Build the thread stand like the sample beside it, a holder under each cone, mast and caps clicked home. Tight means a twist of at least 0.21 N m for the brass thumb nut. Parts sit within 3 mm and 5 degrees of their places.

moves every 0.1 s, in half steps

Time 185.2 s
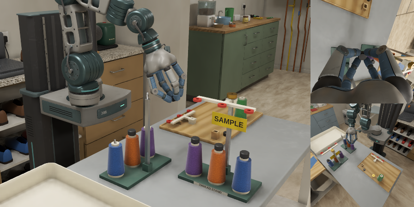C519 R516590538542590491533476409019t500481657i520500657m500519658r481500657e428511576

R443508481508498537500
R443508481508498537500
R444508479506498536500
R445510482506498536500
R450514484505498534500
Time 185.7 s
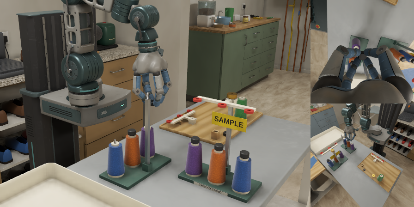C519 R499593532509600498540495409019t500481657i520500657m500519658r481500657e434510573

R467526490504498523500
R482536496501498513500
R494528498500500506500
R499514502
R500504500
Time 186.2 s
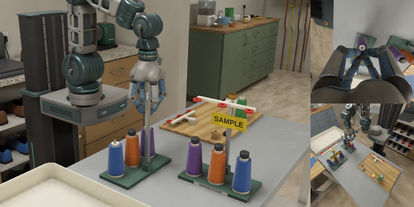C519 R495599531500600500541500409019t500481657i520500657m500519658r481500657e439510570

R500502500
hold
hold
hold
R499518502
R499538502
